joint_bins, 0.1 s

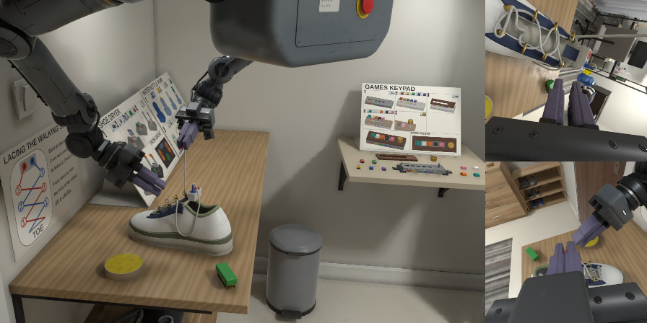R joints 70 32 -111 86 -29 47 30, 368 -12 265, -48 78 -40, 85 53 0, 5. L joints 71 28 -124 78 -34 46 -75, 343 83 175, -55 -60 -57, -37 -44 82, 12. Torso joints 645. Base. Camera -542 642 648, 68 -64 -36, -68 -73 3

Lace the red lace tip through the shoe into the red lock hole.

138 135 128 139 120 121 131 0 122 132 131 123 129 135 133 33 128 128 128 128
